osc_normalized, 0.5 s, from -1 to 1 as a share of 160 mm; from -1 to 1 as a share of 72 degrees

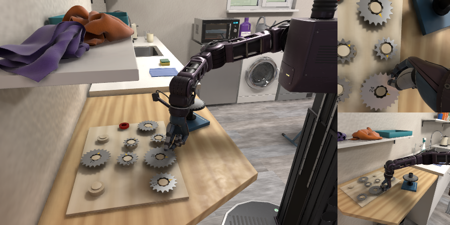R 514 201 912, 31 69 -66, -27 -60 -75, 0, tips 13 34 104, 20 47 105, 5 46 105, -8 34 55, -18 33 49. Base. Camera 446 801 1335, 9 -89 -44, -99 -10 0

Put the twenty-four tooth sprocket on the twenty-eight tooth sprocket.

[0.002, 0.000, 0.055, 0.103, -0.047, 0.001, 1.00, 0.016, 0.098, -0.091, -0.016, -0.069, -0.050, -0.005, -0.067, -0.050, 0.000, -0.005, -0.015, 0.007, 0.000, -0.012, 0.000, 0.000, 0.000]
